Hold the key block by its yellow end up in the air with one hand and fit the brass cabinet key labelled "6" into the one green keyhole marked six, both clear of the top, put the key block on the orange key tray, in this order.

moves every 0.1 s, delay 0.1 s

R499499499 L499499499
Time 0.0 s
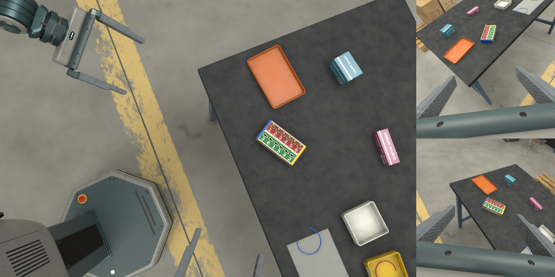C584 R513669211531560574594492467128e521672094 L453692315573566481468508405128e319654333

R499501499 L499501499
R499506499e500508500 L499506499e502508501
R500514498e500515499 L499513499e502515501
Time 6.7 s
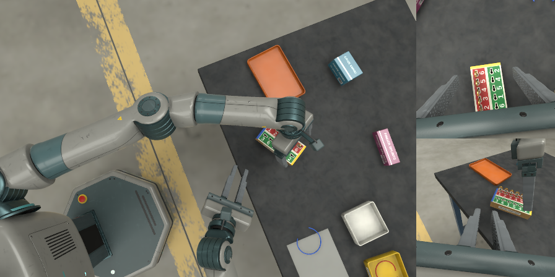C584 R526733251529558576593501463023e522731126 L571746267531592477439500420114e465696283

L503525495502499502489
L503527496
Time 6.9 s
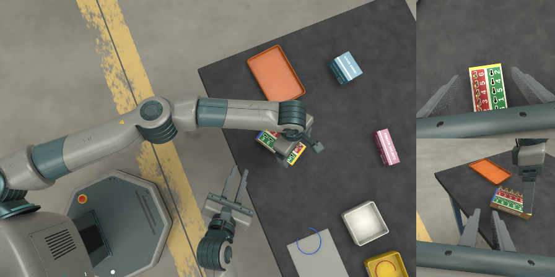C584 R526733251529558576593501463023e522731126 L572751266529593478440500420103e467697279

L502526497501500500495
L501523497500500500500
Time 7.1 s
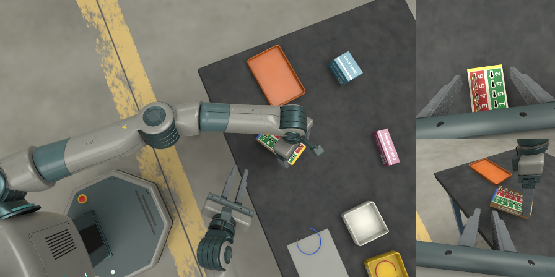C584 R526733251529558576593501463023e522731126 L573756266529593479440500420098e468699277

L500519497
L499512498
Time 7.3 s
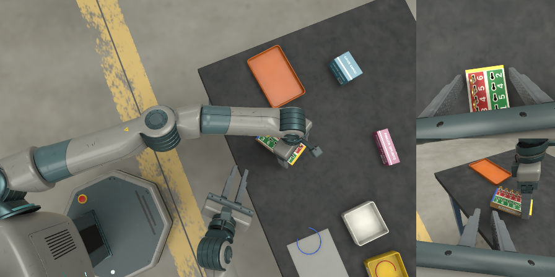C584 R526733251529558576593501463023e522731126 L574759265529593479440500420098e468700276

hold
hold
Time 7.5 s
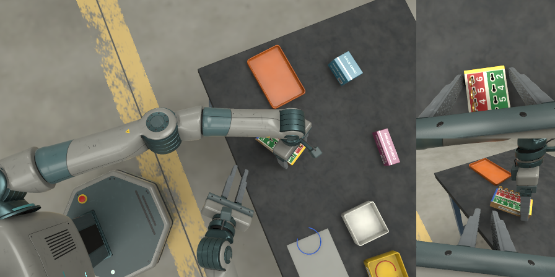C584 R526733251529558576593501463023e522731126 L574761265529593478440500420098e469701274

L497499500500500500460
L497499500500500500460
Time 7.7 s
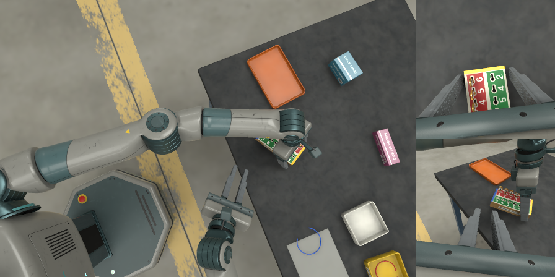C584 R526733251529558576593501463023e522731126 L574761265529593479440500420081e469702274

L497498500500500500460
L497498499500500500490
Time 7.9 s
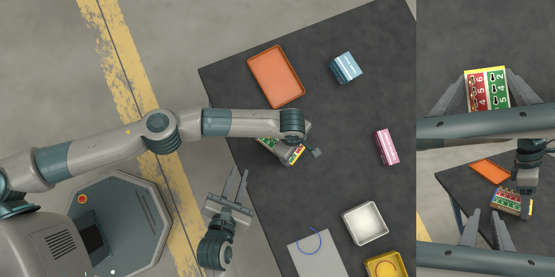C584 R526733251529558576593501463023e522731126 L574761265529593479440500420079e469701274

L497498499500500500490
L497498499500500500490
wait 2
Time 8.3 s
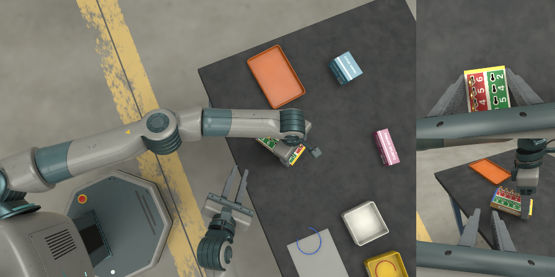C584 R526733251529558576593501463023e522731126 L574761265529593479440500420080e469701274

hold
hold
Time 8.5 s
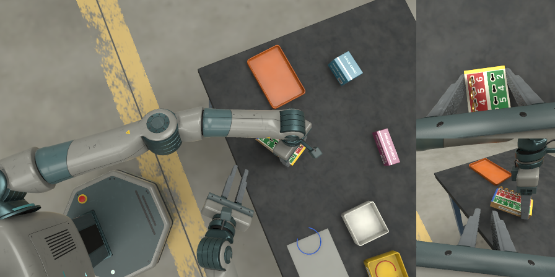C584 R526733251529558576593501463023e522731126 L574761265529593479440500420080e469701274

hold
hold
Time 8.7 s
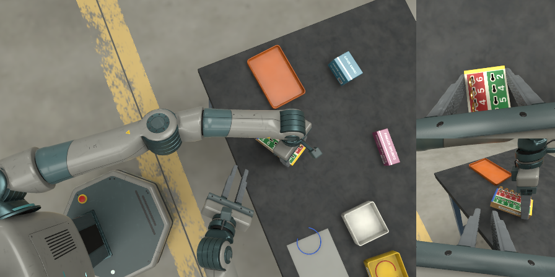C584 R526733251529558576593501463023e522731126 L574761265529593479440500420080e469701274

L495498500
hold
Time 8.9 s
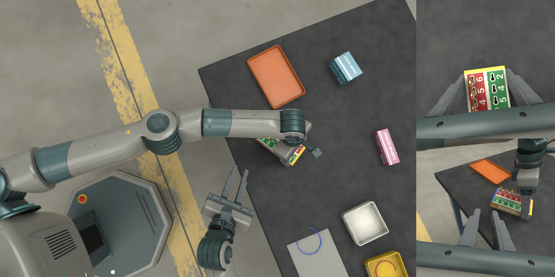C584 R526733251529558576593501463023e522731126 L574761265529593479440500420080e469701274

hold
hold
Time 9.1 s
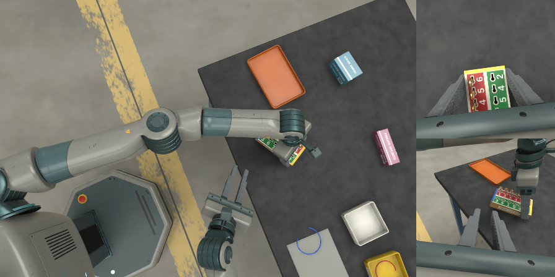C584 R526733251529558576593501463023e522731126 L574761265529593479440500420080e469702275

hold
L497488500
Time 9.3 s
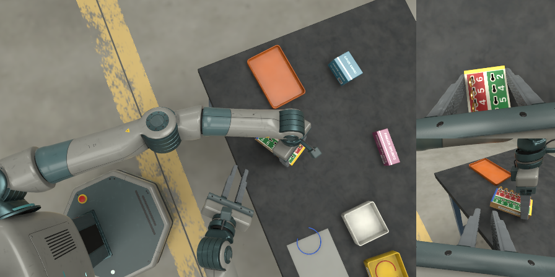C584 R526733251529558576593501463023e522731126 L574761265529593479440500420080e469702275

L496479501500499500500
L494470505500494500500
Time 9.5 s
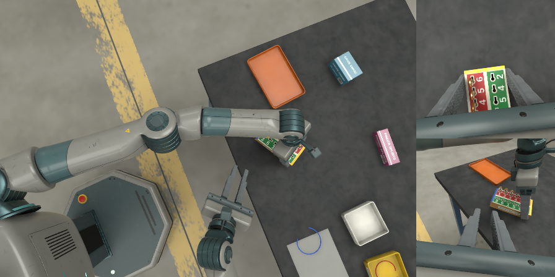C584 R526733251529558576593501463023e522731126 L574760265529593478440500420080e469701275

L491469509500487500500
L489473513500482500500
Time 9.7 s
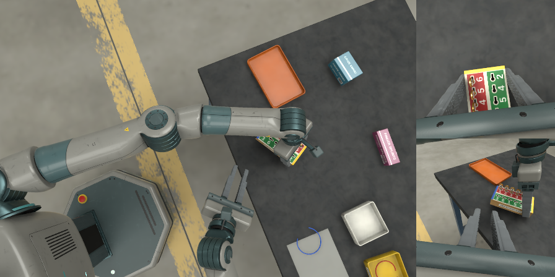C584 R526733251529558576593501463023e522731126 L574756265529593479441500419080e468700276

L488479514500479500500
L488484514500478500500
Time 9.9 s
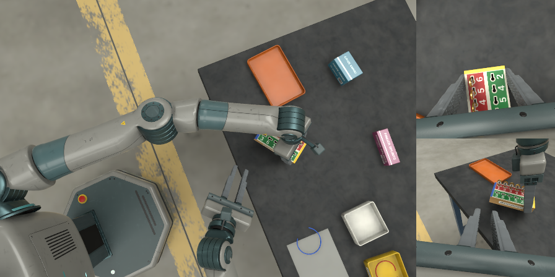C584 R526733251529558576593501463023e522731126 L572752267531593482450500413080e466699282

L488485514500477500500
L488485515500477500500
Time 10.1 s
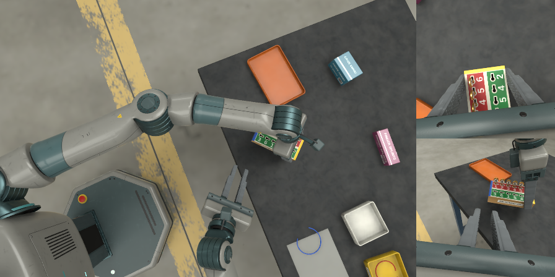C584 R526733251529558576593501463023e522731125 L570749270534593487465500406080e462698289

L488485515500477500500
L488487515500477501500
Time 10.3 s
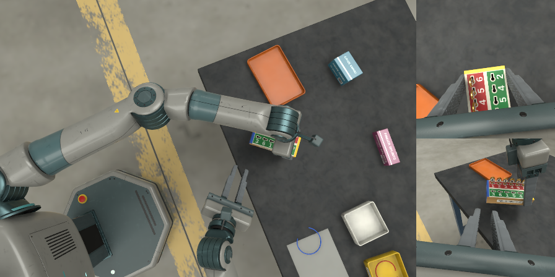C584 R526733251529558576593501463023e522731125 L569747272535593491475500403080e461698291

L488488515500477501500
L488489515500477501500
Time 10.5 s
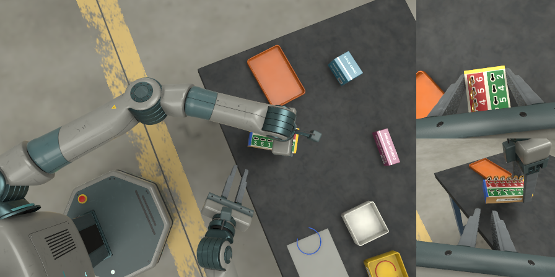C584 R526733251529558576593501463023e522731125 L567744275536593497492500400080e459697294

L488490516500477500500
L488492515500477500500
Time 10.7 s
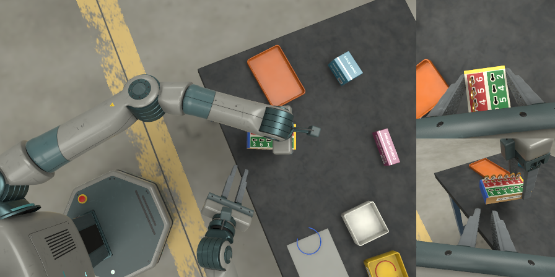C584 R526733251529558576593501463023e522731126 L565743278536593501502500400080e459696295

L487494515500477501500
L487495515500477501500
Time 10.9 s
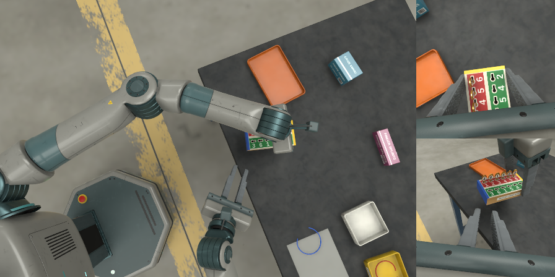C584 R526733251529558576593501463023e522731126 L564742280536593505516500401080e458695297

L487495515500477501500
L487495515500477500500
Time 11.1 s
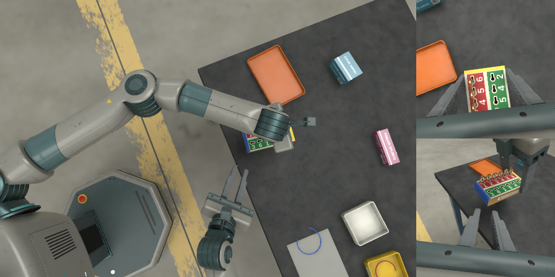C584 R526733251529558576593501463023e522731126 L562742283535593510529500404080e457695298

R499497501 L487495515500477500500
R499490505500502500500 L487496514500477500500
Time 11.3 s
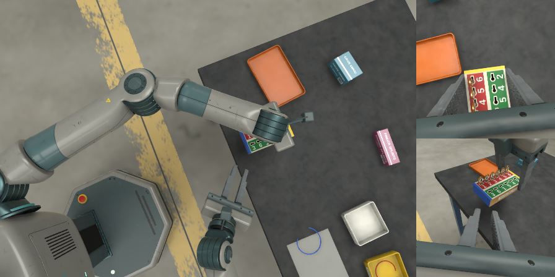C584 R526733251529558576593501463023e522731126 L559741286533593516545500411080e456694299

R499482512500503500500 L487496515500477501500
R501473525500506500500 L487497515500477501500
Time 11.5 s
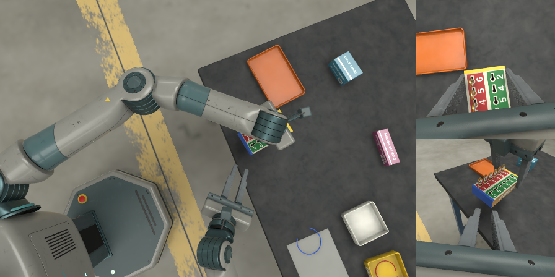C584 R526732251530558576593501463023e522730126 L558741288531593519554499416080e456694299

R505469537499507499500 L486497515500477501500
R510476548499508499500 L486497514500477501500
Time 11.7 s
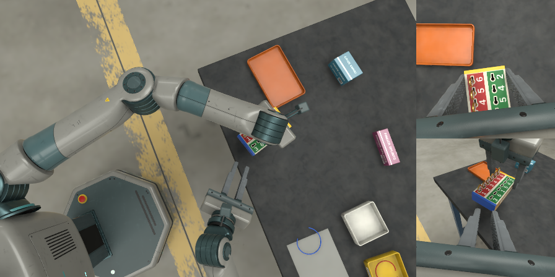C584 R526728254532558575592502460023e523728131 L556740290528593523565500424080e456693299

R514489552499507499500 L486496514500478500500
R515499547 L488496511500480500500
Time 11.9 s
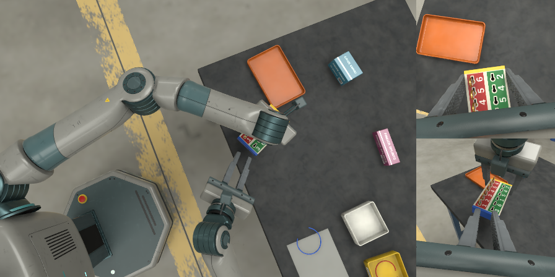C584 R528723262535559573590501456023e523724141 L554740293524593527575500433080e457693298

R512502536500504499500 L490497509500484500500
R508501521 L493497505500490501500
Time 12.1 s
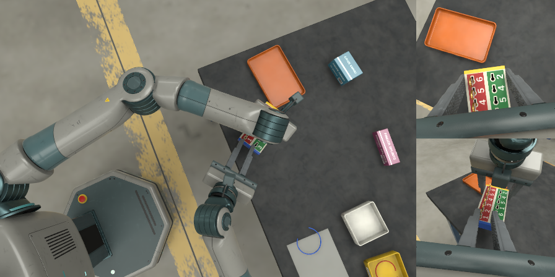C584 R530723271538559571588501453023e522722150 L552740295521593530582500443080e457693298

L496497501500495501500
hold
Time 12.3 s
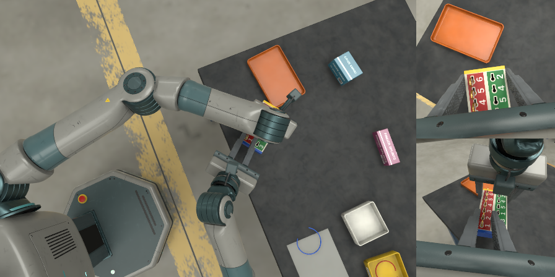C584 R532723276539559571587500451023e521722155 L551740297519593531586500450080e457692298

hold
hold
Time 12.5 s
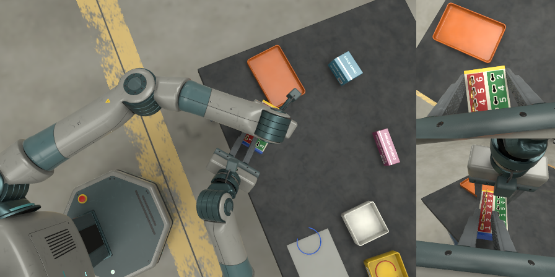C584 R532723276540559571587500451023e521722155 L550740297518593532587500451080e457692297

L498498500
R499501501500500500497 L498498500499500500500
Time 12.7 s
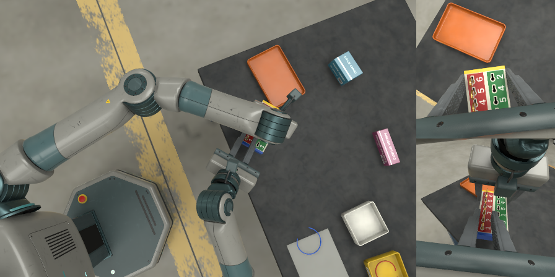C584 R532723276540559571587500451023e521722155 L550740297518593532587500451080e457692297

R500504505 Le502505497
R502507508501501500495
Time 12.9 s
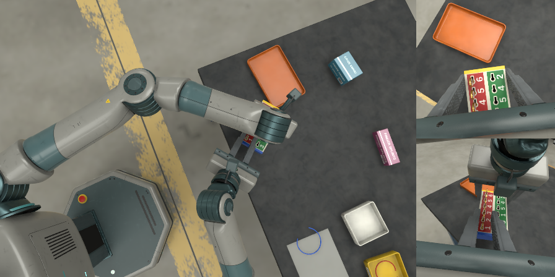C584 R532724276540559571587500451022e521722155 L550740297518593532587500451080e457692298

R503509510
R503509510
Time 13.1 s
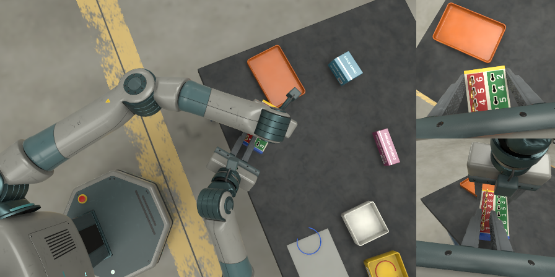C584 R533725278540559571587500451017e521723156 L550740297518593531587500451080e457693297

R503508509500500500500
R503506506
